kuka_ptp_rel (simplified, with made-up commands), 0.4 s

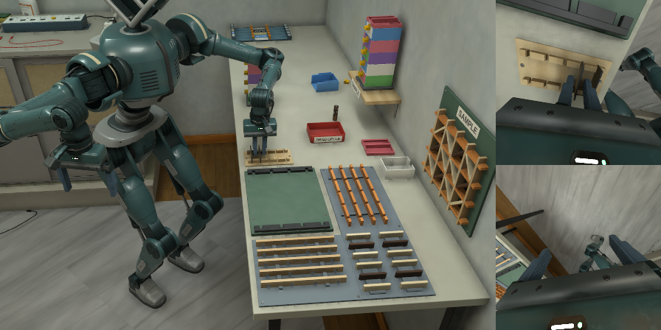R joints 108 90 -86 104 -85 111 -101, 343 -488 246, 0 0 -100, -90 -43 -1, 110. L joints 66 39 -79 108 72 -91 17, 417 139 33, 0 -1 -100, -77 -64 1, 19. Torso joints 364. Base. Camera 1183 -986 960, -48 65 -59, 81 58 -1

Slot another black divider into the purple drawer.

L: PTP_REL {A1 0.00, A2 -0.09, A3 -0.08, A4 0.02, A5 -0.20, A6 -0.12, A7 0.15}
L: GRIP(0.0)
